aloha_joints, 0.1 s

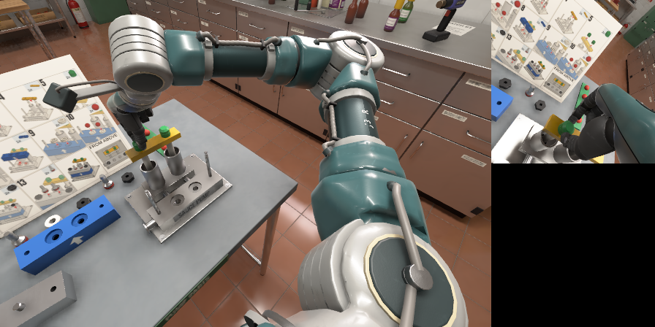R joints 100 60 -83 122 70 -81 65, 505 -158 1027, 0 5 -100, 100 -1 0, 6, tips 16 32 124, 15 62 125, 7 45 63, -10 43 56, -22 42 51. Torso joints 628. Base. Head -47 49. Camera 103 -60 1347, 45 -48 -75, -73 -69 0
[1.739, 1.053, -1.456, 2.133, 1.225, -1.417, 1.129, 0.06, 0.016, 0.032, 0.124, 0.015, 0.062, 0.125, 0.007, 0.045, 0.063, -0.010, 0.043, 0.056, -0.022, 0.042, 0.051, 0.628, 0.000, 0.000, 0.000, -0.815, 0.847]

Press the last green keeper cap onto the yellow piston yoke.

[1.738, 1.047, -1.456, 2.131, 1.225, -1.424, 1.129, 0.00, 0.020, 0.066, 0.110, 0.022, 0.029, 0.110, 0.007, 0.045, 0.064, -0.010, 0.043, 0.056, -0.022, 0.042, 0.051, 0.627, 0.000, 0.000, 0.000, -0.815, 0.847]
